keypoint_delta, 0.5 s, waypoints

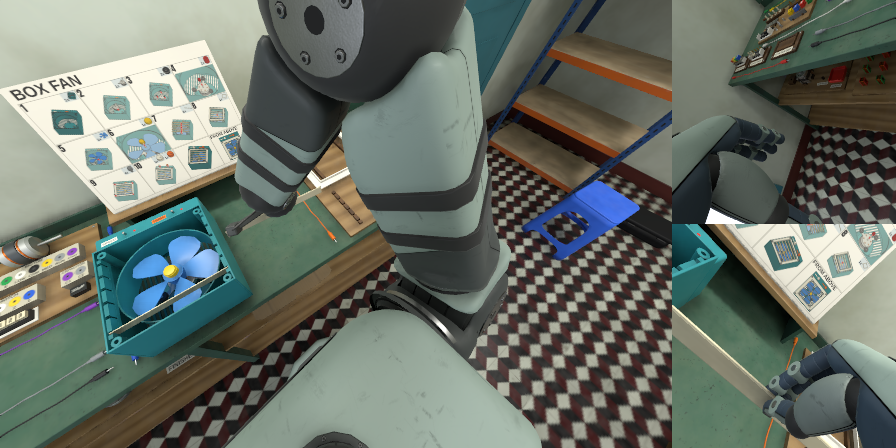R -157 453 326, -3 100 5, -44 -6 90, 0, tips 12 36 103, 20 43 106, 5 45 105, -8 36 47. L -494 468 -404, 0 100 0, 100 0 6, 81, tips 13 10 103, 18 -89 104, 3 -89 105, -11 -90 102. Base. Head -43 57. Camera 639, 0 84 54, 100 0 0

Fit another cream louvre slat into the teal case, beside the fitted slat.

R496499496501500501501500501t510542465i491472482m498476482r500500500 L497503496500499502500500502 B505533619
